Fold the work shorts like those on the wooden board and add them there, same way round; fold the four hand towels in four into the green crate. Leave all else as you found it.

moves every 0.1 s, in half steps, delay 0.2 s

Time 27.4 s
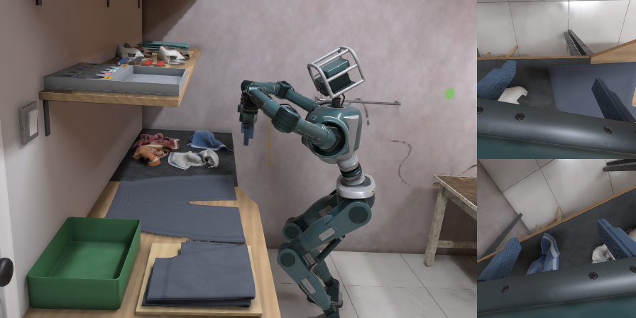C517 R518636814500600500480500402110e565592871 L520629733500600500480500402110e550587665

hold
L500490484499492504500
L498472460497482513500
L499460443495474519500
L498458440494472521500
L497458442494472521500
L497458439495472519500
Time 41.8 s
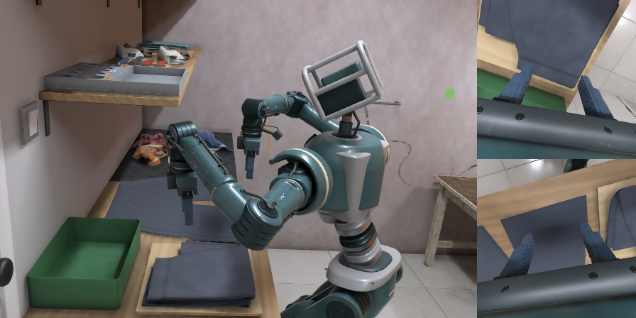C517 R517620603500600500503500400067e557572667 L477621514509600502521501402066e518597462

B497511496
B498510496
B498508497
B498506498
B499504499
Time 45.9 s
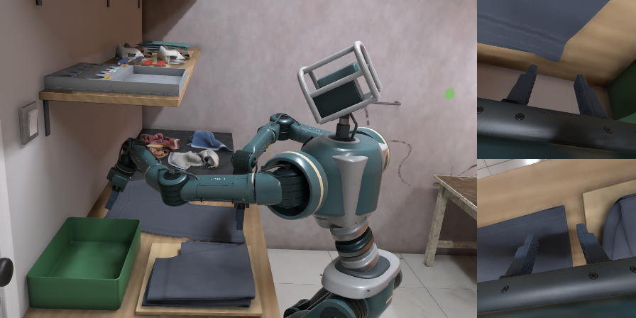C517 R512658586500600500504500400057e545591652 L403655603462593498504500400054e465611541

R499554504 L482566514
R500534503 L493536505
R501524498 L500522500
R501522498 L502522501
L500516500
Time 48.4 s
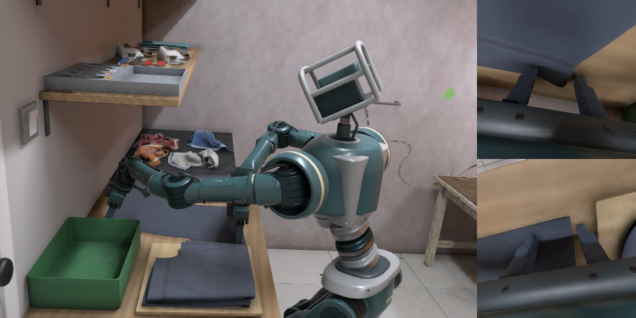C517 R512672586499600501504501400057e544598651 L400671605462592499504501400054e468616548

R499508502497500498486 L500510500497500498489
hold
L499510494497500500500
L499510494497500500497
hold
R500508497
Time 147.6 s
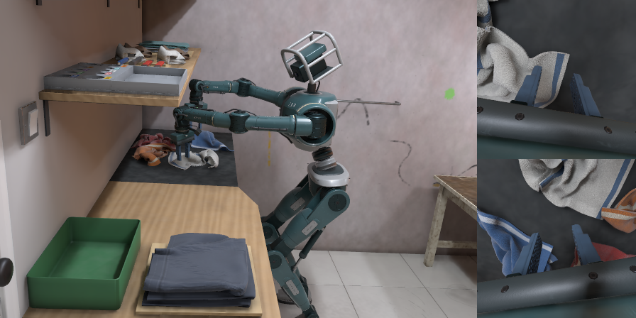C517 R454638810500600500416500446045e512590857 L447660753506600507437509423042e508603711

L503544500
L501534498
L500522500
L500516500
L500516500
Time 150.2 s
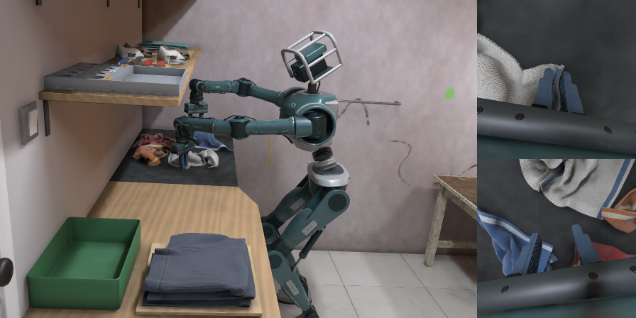C517 R454638810500600500416500446045e512590857 L448672754506600508436510424008e509609712

hold
hold
L495512491497500500490
hold
hold
hold
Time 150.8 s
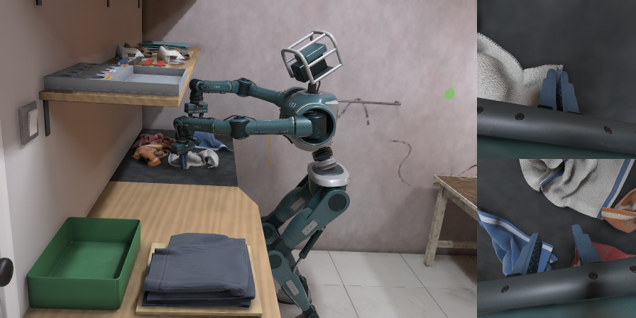C517 R454638810500600500416500446045e512590857 L448672754506599508436510424004e509609712

hold
L499500489495500503500
L501488486492502507500
L506478489492504507500
L508472493493504505500
L507472495495504503500
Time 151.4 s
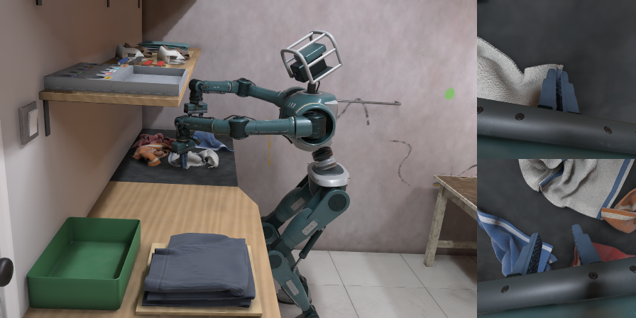C517 R454638810500600500416500446045e512590857 L448670752503600505435506424004e509609709

L509474492495504503500e498474480
R500500500 L522472482496508502500
L533472470499510502500
L538474464500510500500
L541474464501510498500
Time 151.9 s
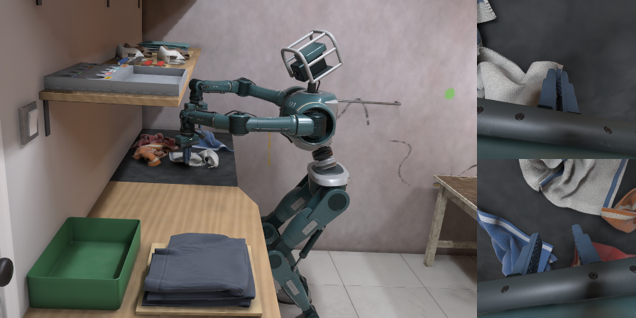C517 R454638810500600500416500446045e512590857 L452662749500600500431500428004e508603701

L540474465500512497500
L540474465498512499500
L537482468500510500500
L537492473500510500500
L535498474501510498500
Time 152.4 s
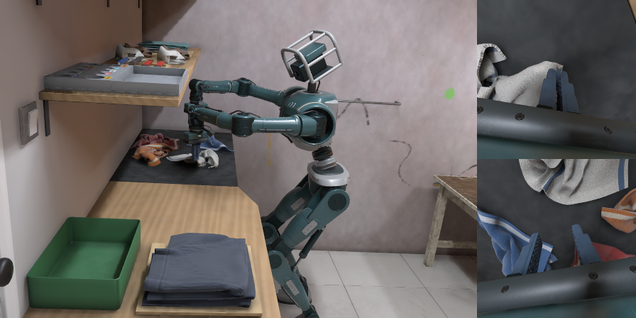C517 R454638810500600500416500446045e512590857 L463655739500600500424500435004e511599683

L535498474501510498500
L537498473498510499500e520490462
Re502504501 L537498473498508499500
L535496474500508500500e521498460
L533496475500510500500e519502466
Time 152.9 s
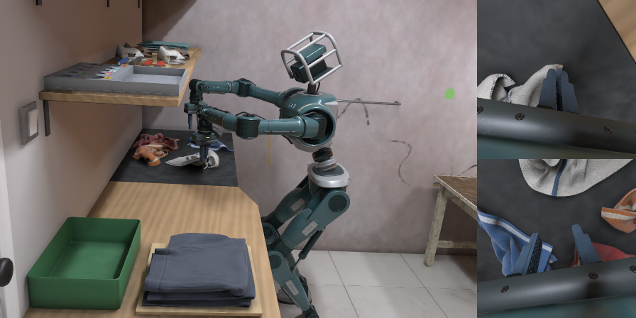C517 R454638810500600500416500446045e512591857 L473655732500600500419500442004e516598672

L521502483
hold
hold
hold
hold
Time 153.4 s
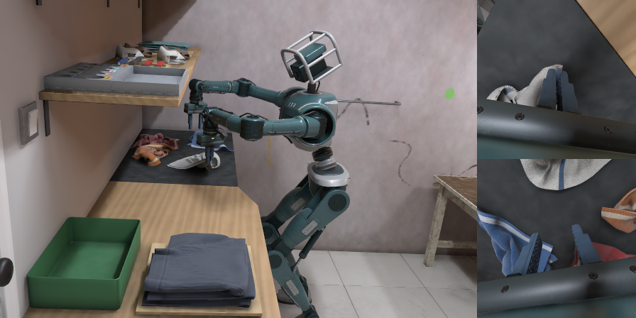C517 R454638810500600500416500446045e512590857 L478654728500600500416500446004e520597665

R500502497 L503500500
R499506479500492500500 L512500501500496500500
R496510459500484500500 L520502503500492500500
R497512449500480500500 L525502504501492498500
R497514449500480500500 L526502505501492498500
R497514452500480500500 L526500505500490500500
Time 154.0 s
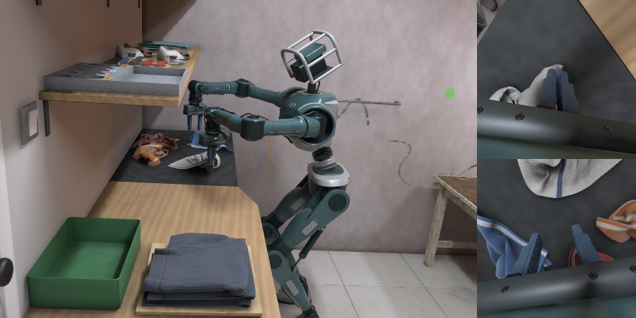C517 R454639804500600500420500439045e511591854 L481654728500600500418500442004e520597664

R497514452500480500500 L526500505500490500500
R495512451499480502500 L528500504500490500500
R495512451499482502500 L528502504500490500500
R495512451500482500500 L525502504500490500500
R495514451500480500500 L525500504501490498500
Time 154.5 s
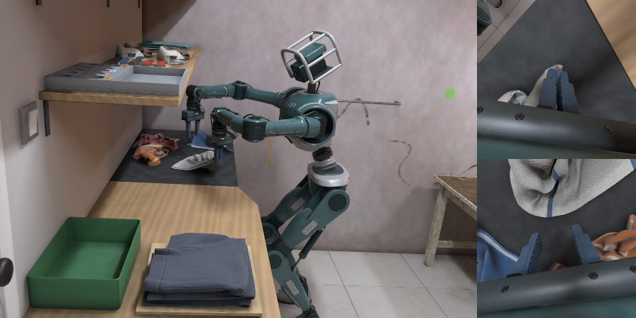C517 R452643791500600500433500425045e506593844 L488654729500600500424500435004e522597662

R497514452500480500500 L525500504501490498500
R497512452500480500500 L526502505498490499500
R495512451500480500500 L526502505498490499500
R496512454499482502500 L525500504500490500500
R499508472499490502500 L514500501
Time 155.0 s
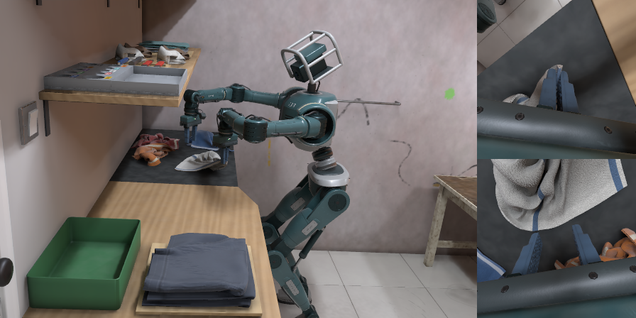C517 R451646777500600500448500414045e504594833 L495655731500600500430500429004e523598661

L504500501e501494498
R500500500500500500500 Le500494500
hold
L500500500500498500500
R497510485503494502500
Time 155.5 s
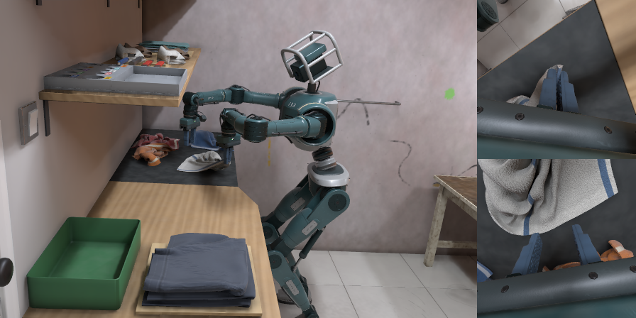C517 R451648772500600500454500411045e503595827 L498655731500600500432500426004e523597660

R489528453508484509500
R483542428509476515500
R482546420510474516500
R482546420512472517500
R480546418512472517500
